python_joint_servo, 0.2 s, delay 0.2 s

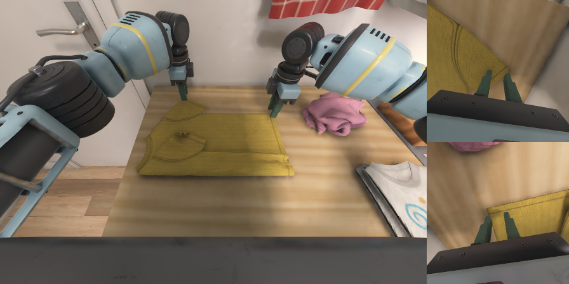R joints 118 33 -83 81 86 -93 -43, 603 -204 40, 0 1 -100, -100 0 0, 27. L joints 120 2 -82 32 82 -92 -60, 693 110 38, -1 0 -100, 100 1 -1, 27. Torso joints 317. Base. Head 0 55. Camera 214 0 406, 57 0 -82, 0 -100 0
right.servo_j([2.066, 0.583, -1.450, 1.414, 1.497, -1.629, -0.743])
right.gripper.move(0.027)
left.servo_j([2.102, 0.037, -1.432, 0.555, 1.434, -1.614, -1.052])
left.gripper.move(0.027)
torso.move(0.317)
base.move(0.000, 0.000, 0.000)
head.move(0.000, 0.961)

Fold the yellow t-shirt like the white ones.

right.servo_j([2.024, 0.572, -1.460, 1.389, 1.464, -1.588, -0.758])
left.servo_j([2.067, -0.008, -1.433, 0.459, 1.411, -1.567, -1.102])
